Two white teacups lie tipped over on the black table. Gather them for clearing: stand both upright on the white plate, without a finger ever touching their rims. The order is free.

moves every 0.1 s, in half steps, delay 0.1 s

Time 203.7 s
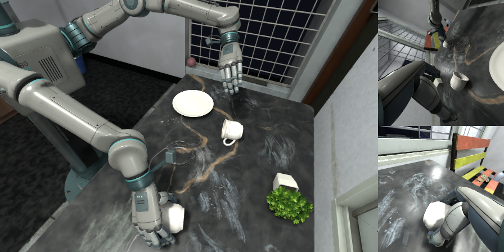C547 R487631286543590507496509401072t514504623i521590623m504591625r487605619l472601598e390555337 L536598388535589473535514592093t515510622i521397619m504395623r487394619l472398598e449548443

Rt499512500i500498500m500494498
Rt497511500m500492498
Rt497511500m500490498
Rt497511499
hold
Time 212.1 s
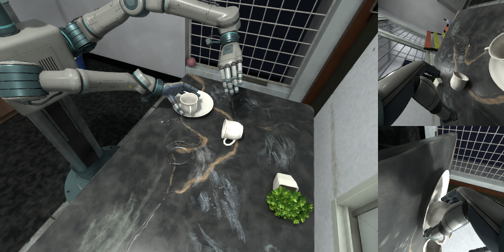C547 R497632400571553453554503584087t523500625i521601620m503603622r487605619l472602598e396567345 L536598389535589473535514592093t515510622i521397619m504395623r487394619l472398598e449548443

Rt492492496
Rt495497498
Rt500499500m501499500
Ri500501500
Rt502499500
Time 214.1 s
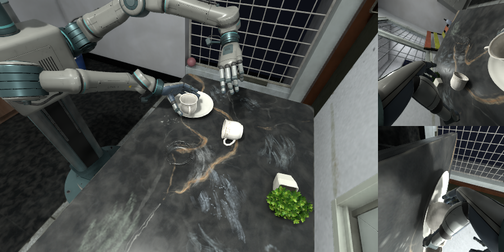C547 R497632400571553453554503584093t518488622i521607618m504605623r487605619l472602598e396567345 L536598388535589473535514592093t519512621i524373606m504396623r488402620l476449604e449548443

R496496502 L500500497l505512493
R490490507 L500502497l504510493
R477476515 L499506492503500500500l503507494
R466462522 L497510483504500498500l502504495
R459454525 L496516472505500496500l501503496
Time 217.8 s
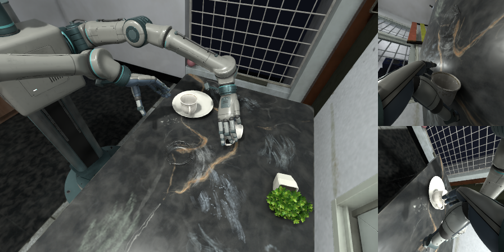C547 R466611378545584469553502585093t518488622i521607618m504605623r487605619l472602598e372545316 L538631363543589484535499594093t519512621i524373606m504398623r488403620l483471564e452566423

Lt497473503m500511499r500511500
Lt499476501r500507499
Lt500482500r500505499
Lt499482500m500507499r500507498
Lt497481499m500512498
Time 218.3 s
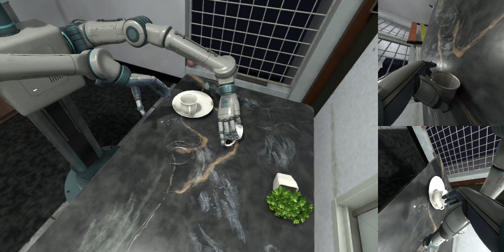C547 R466611378545584469553502585093t518488622i521607618m504605623r487605619l472602598e372545316 L538631363544589484535499594082t517489625i524373606m504411623r487417620l483471564e452566423

Lt495481499m501514498
Lt494481498
Lt493480498m501512499
hold
hold
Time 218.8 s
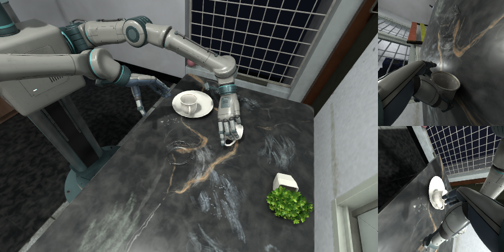C547 R466611378545584469553502585093t518488622i521607618m504605623r487605619l472602598e372545316 L538631363543589484535499594081t514489626i524373606m504412623r487418619l483471564e452566423

L500494500
L500484500
L500464500
L499446502
L495438506501498506500
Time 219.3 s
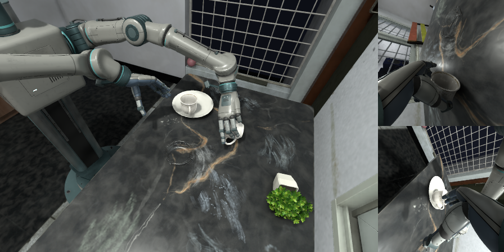C547 R466611378545584469553502585093t518488622i521607618m504605623r487605619l472602598e372545316 L538626363544589484535499594082t513489626i524373606m504412623r487417619l483471564e452562424

L492444514503494512500
L489462524504488518500
L486480532505484524500e495482504
L483492537504482528500
L481496539503482530500
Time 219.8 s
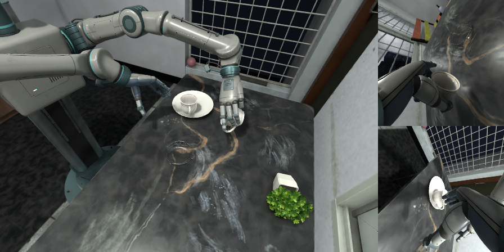C547 R466611378545584469553502585093t518488622i521607618m504605623r487605619l472602598e372545316 L535616368533594490528500596082t513489626i524373606m504413623r487417619l483471564e451558425

L482500541502482531500
L483498540500480530500
L483498537500480530500
L481496539497482530500
L483498540496482529500
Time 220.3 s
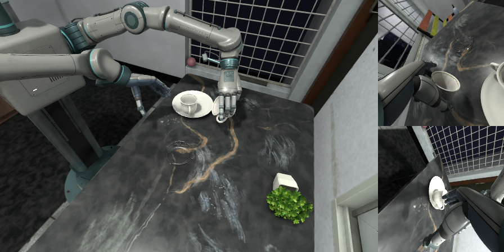C547 R466611378545584470553502585093t518488622i521607618m504605623r487605619l472602598e372545316 L529615379506600495509504600082t513489626i524373606m503413623r487417619l483471564e452557430

L485498541496480529500
R500500500 L485500541496480529500
L483498540493480530500
L482500541493480530500
L483500543491480528500
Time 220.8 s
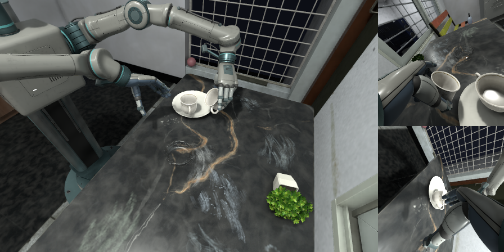C547 R466611378545584470553502585093t518488622i521607618m504605623r487605619l472602598e372545315 L524615390479597489488509599082t512489626i524373606m503413623r487417619l483471564e453556438

L484502545491480528500
L484500545490480527500
L482502544487480528500
L482500544485480527500
L482502544485480527500
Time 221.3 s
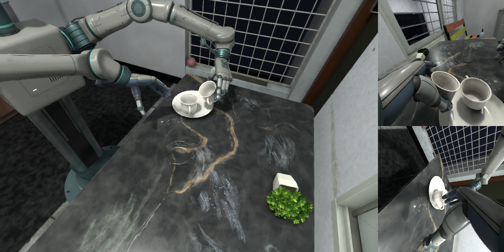C547 R466611378545584470553502585093t518488622i521607618m504605623r487605619l472602598e372545315 L518615401458587474467512594082t512489626i524373606m503413623r487417619l483471564e452555450

L484502545485478527500e491496543
L484502545484478525500
L480504547482478524500
L481504546482480524500
L481506546482480521500
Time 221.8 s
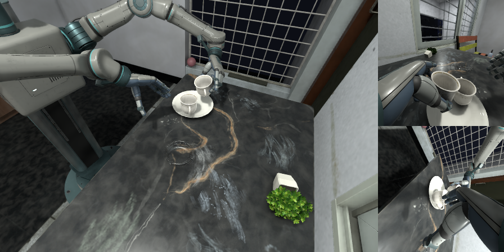C547 R466611378545584470553502585093t518488622i521607618m504605623r487605619l472602598e372545315 L513615414446567450443515581082t512490626i524373606m503413623r487417619l483471564e449554466

L482512534484482518500
L483520520487486515500
L485530504493492510500
L490532493498498503500
L494524491
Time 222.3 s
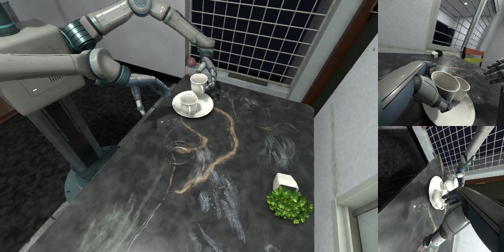C547 R466611378545584469553502585093t518488622i521607618m504605623r487605619l472602598e372545315 L508619420445554436432515571082t512490626i524373606m503413623r486417619l483471564e446556473

L496514495
hold
hold
hold
L500500497497498500500
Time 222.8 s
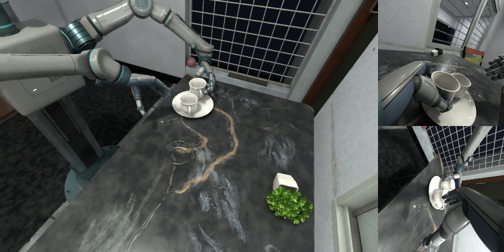C547 R466611378545584469553502585093t518488622i521607618m504605623r487605619l472602598e372545316 L507623419445553436431515571082t512490626i524373606m503413623r486417619l483471564e447557473

L499502494496498502500
L499508494493500502500
L500514493492500504500
L499524494494500505500
L500528497496500502500
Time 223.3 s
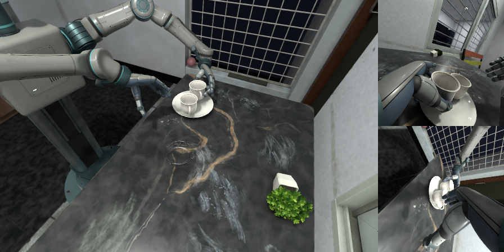C547 R466611378545584469553502585093t518488622i521607618m504605623r487605619l472602598e372545316 L507626417444548433430517570082t512490626i524373606m503413623r486417619l483471564e449562473

L498522499e507512490
L498512499
hold
hold
hold
L500502500t511505500m500493500r500493500
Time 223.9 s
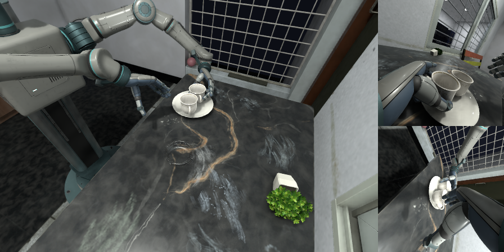C547 R466611378545584469553502585093t518488622i521607618m504605623r487605619l472602598e372545316 L507629417444547432430518570082t513489626i524373606m503412623r487417619l483471564e450563472

L500502500t518509499m500484499r500487499
Lt518512498m500482498r501483498
Lt509511498m500485498r500488499
L500500500t495510498m500494500r500495500
Lt490509498m500500501r500499501
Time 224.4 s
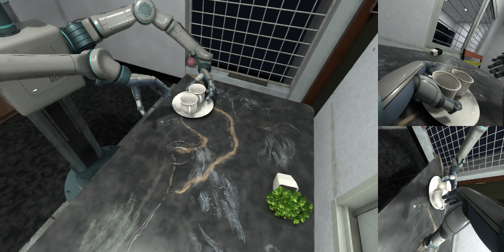C547 R466611378545584469553502585093t518488622i521607618m504605623r487605619l472602598e372545316 L507629417444547432430518570093t530501624i524373606m503394621r487401618l483471564e450563472

Lt490508498m501503501r501501501
Lt494507498
hold
hold
L502494501
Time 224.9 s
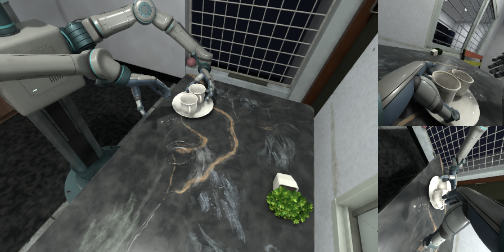C547 R466611378545584469553502585093t518488622i521607618m504605623r487605619l472602598e372545316 L507629417444547432430518570093t519512622i524373606m504396622r488401619l483471564e450563472

L502484504
L507460510t500501500
L512438514
L514422518
L515414521
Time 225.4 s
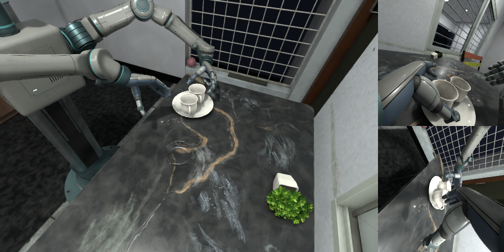C547 R466611378545584469553502585093t518488622i521607618m504605623r487605619l472602598e372545316 L509619419444547432430517570093t519513622i524373606m504396622r488401619l483471564e448560473

L515416521
L513428517e490478503
L509452512e496486499
L506476505e497494498
hold
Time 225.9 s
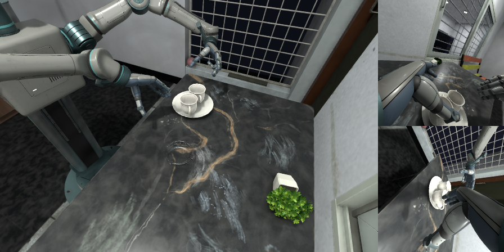C547 R466611378545584469553502585093t518488622i521607618m504605623r487605619l472602598e372545316 L512601423444548432430517570093t519513622i524373606m504396622r488401619l483471564e444554476

L500498500
hold
hold
hold
hold
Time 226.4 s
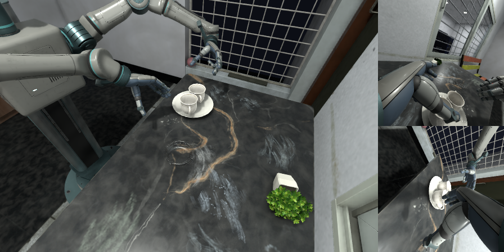C547 R466611378545584469553502585093t518488622i521607618m504605623r487605619l472602598e372545316 L512600423444547432430517570093t519513622i524373606m504396622r488401619l483471564e444553475

hold
hold
hold
hold
hold
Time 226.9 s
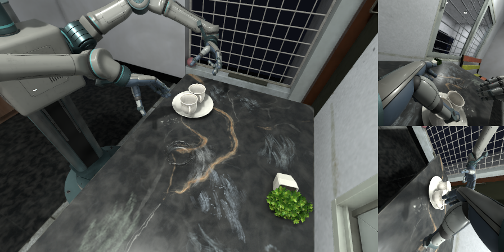C547 R466611378545584469553502585093t518488622i521607618m504605623r487605619l472602598e372545316 L512600423444547432430517570093t519513622i524373606m504396622r488401619l483471564e444553475

done
